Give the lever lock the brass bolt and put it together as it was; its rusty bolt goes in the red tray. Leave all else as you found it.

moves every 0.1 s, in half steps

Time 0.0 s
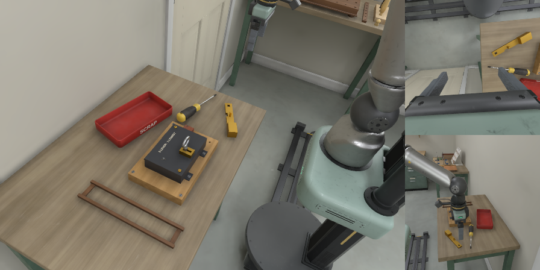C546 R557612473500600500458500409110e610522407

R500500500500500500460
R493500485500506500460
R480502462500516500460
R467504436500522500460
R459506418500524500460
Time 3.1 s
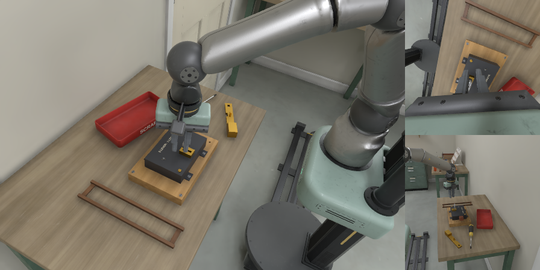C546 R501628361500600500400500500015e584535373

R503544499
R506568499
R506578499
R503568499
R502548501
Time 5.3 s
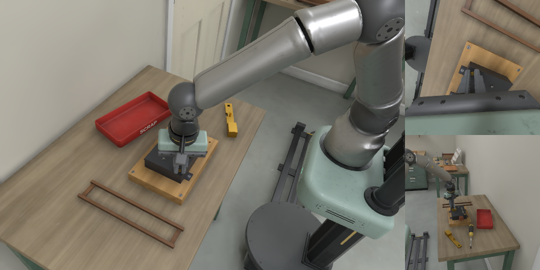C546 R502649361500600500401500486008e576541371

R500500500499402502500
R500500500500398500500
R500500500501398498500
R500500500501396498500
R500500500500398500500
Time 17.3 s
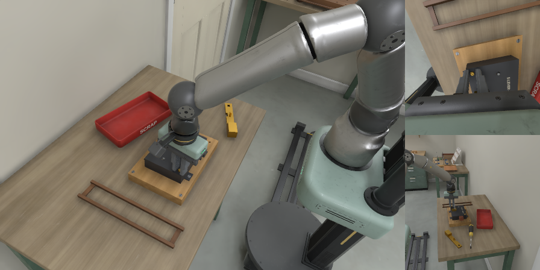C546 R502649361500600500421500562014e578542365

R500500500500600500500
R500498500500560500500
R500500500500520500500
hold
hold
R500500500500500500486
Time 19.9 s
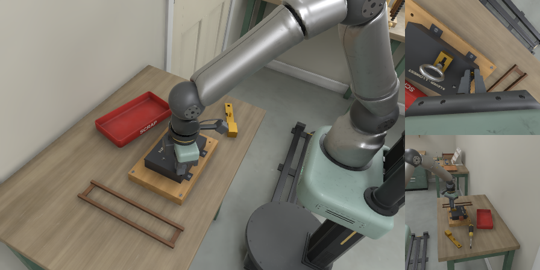C546 R502649361499600500539500408008e573540385

R500500500501392498500
R500500500500394500500
R500500500500394500500
R500500500500394500500
R500500500498392499500
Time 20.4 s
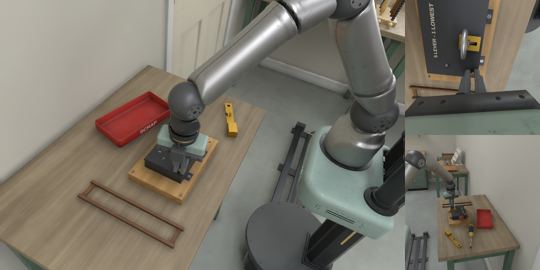C546 R502649361500600501599500486008e570541394

R500500500498392499500
R500500500500394500500
R500500500500394500500
R500500500500392500500
R500500500500392500500
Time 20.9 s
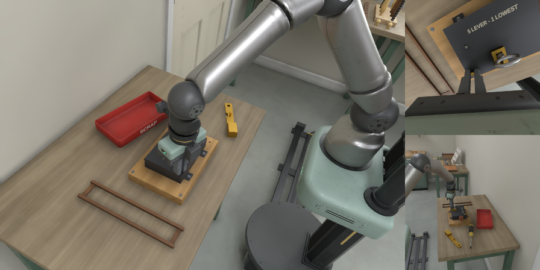C546 R502649361500600500563500578008e567544403

R500500500500392500500
R500500500500400500510
R500500500498440499506
R500500500498486499500
R500502500500542500500
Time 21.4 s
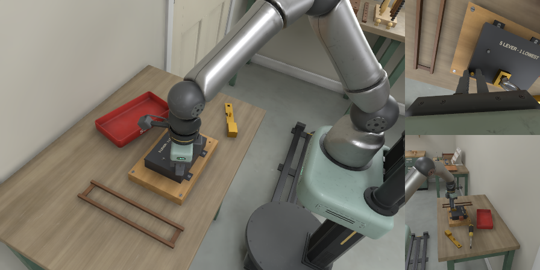C546 R502649361500600500501500600014e565547409

R501500498500588500500
R501500498500606500500
R500500500500608500500
R500500500500606500500
R500498500500606500500
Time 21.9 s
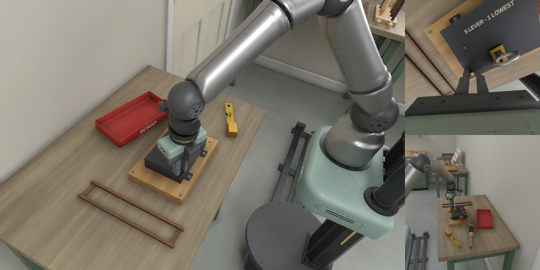C546 R502649361500600500581500558014e568543400

R500500500500608500500
R499500502502608501500
R500500500500606500500
R500500500500606500500
R500500500500606500500
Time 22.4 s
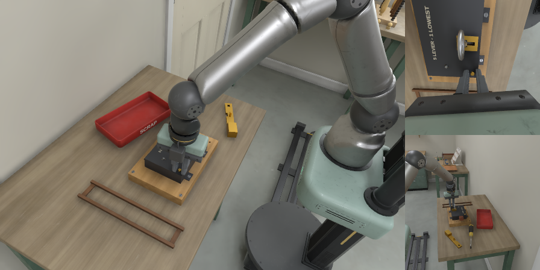C546 R502649361500600500592500461014e571541392

R500500500500608500500
R500500500500608500500
R500500500500608500500
R500500500500606500500e508498464
R500500500500606500500
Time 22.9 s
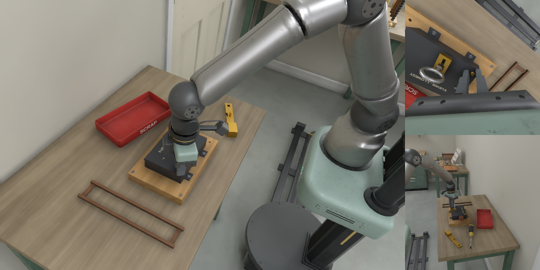C546 R502649361500600500513500401014e573539383

R501500498500606500500
R500500500500606500500
R500500500500608500500
R500500500500608500500
R500500500500606500500
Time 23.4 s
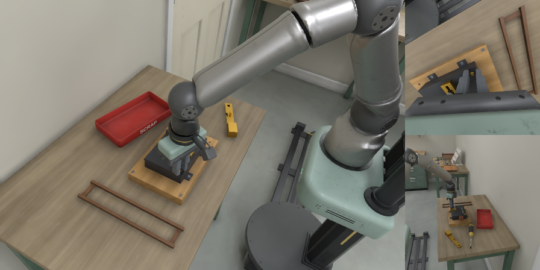C546 R502649361500600500422500438014e576540375

R500502500500606500500
R500502500500608500500
R500500500500608500500
R500498500500608500500
R500500500500606500500
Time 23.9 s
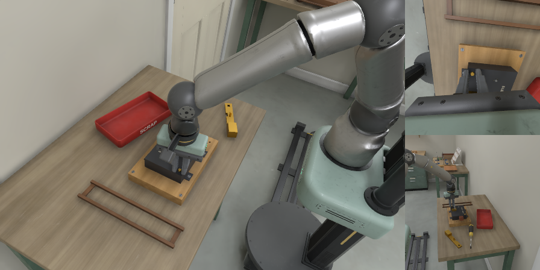C546 R502649361500600500406500535014e577541367

R500500500500606500500
R500500500500600500500
R500500500502562501500
hold
R500500500500502500500
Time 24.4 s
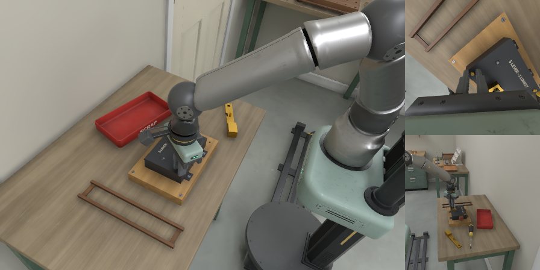C546 R502649361500600500449500586014e579543361

hold
R500500500500500500486
hold
hold
hold
R500500500500492500500
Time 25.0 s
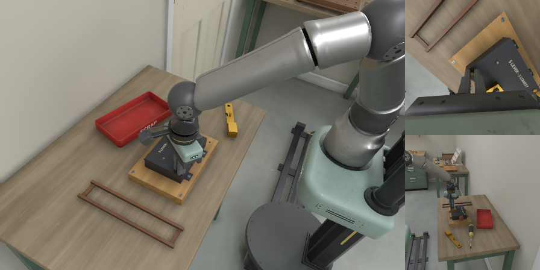C546 R502649361500600500450500586008e579543361

R500500500500454500500
R502500501500414500500
R502500501500396500500
R502500501498392499500
R500500500498392499500
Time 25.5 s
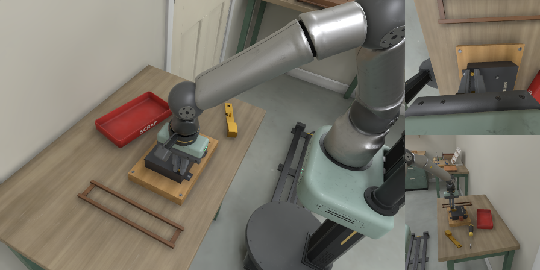C546 R502649361500600500404500528008e577541368

R500500500500394500500
R500500500500394500500
R500500500500392500500
R500500500500392500500e494498523
R500500500500394500500
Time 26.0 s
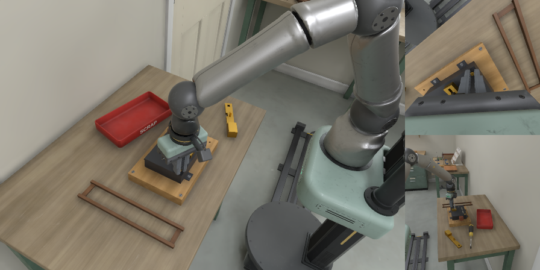C546 R502649361500600500426500432008e575540376

R500500500500394500500
R499500502500392500500
R500500500500392500500
R500500500500394500500
R500500500500394500500
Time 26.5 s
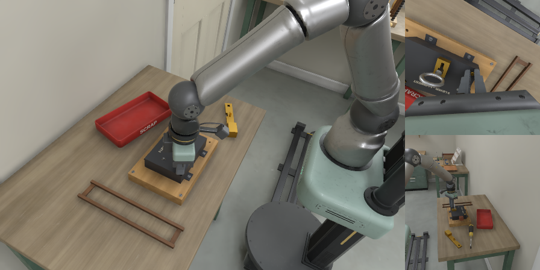C546 R502649361500600500520500402008e573539384

R500500500500392500500
R500500500500392500500
R500500500500392500500
R500500500500392500500
R500500500500394500500
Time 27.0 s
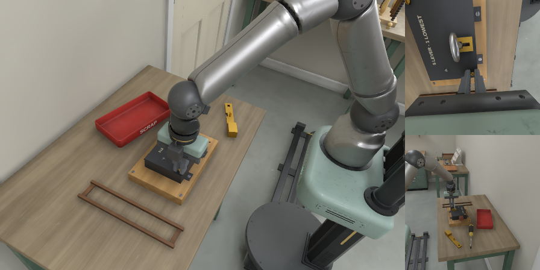C546 R502649361500600500590500457008e571540392

R500500500500394500500
R500500500500392500500
R500500500500392500500
R500500500500392500500
R500500500500394500500
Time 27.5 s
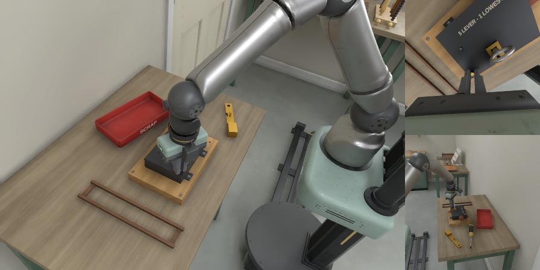C546 R502649361500600501577500564008e568543401

R500500500498394499500
R500500500498394499500
R500500500500400500510
R500500500499438502506
hold
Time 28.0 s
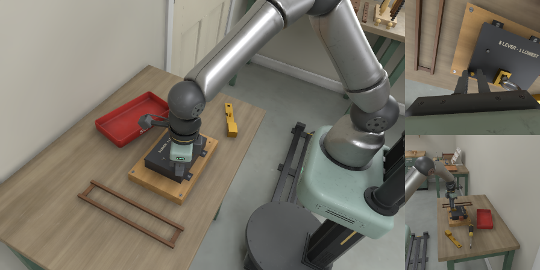C546 R502649361500600500500500600018e565546409

R500500500500498500500
R500502500501508498500
R502502501500546500500
R501500498500586500500
R501498498500604500500
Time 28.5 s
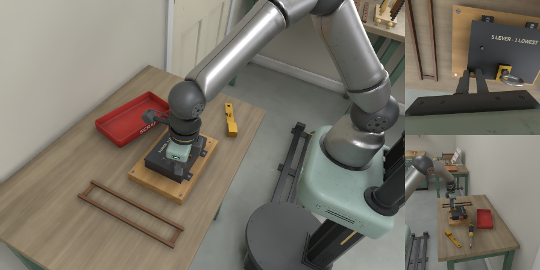C546 R502649361500600500532500595014e566545406

R498500499500608500500
R500500500500608500500
R500500500500606500500
R502500501500606500500
R500500500500608500500
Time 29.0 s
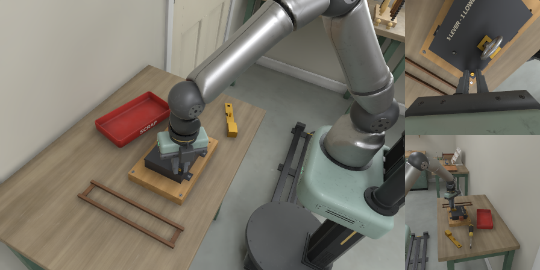C546 R502649361500600500598500521014e569542397

R500500500500608500500
R500500500500606500500
R500498500500606500500
R500500500500608500500
R500500500500608500500
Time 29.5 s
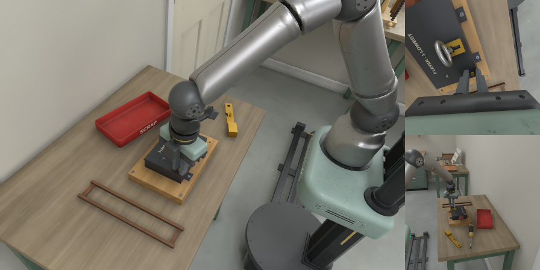C546 R502649361500600500568500427014e572540389

R500500500500606500500
R500500500500606500500e508500464
R500500500500608500500
R500500500500608500500
R500500500498606499500
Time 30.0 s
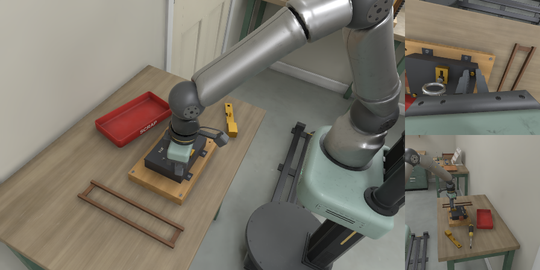C546 R502649361500600500472500404014e575539380

R500500500498606499500
R500500500500608500500
R500500500500608500500
R500502500500608500500
R500502500501606498500
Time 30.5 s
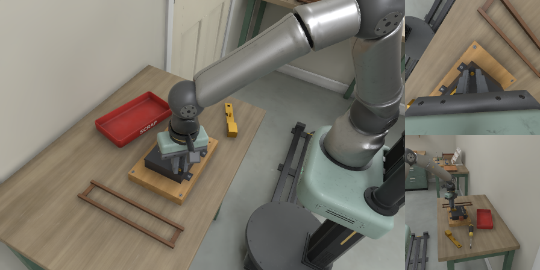C546 R502649361500600500403500474014e576540372

R500500500501606498500
R500498500500606500500
R500500500499608502500
R500502500500608500500
R500500500501598498500
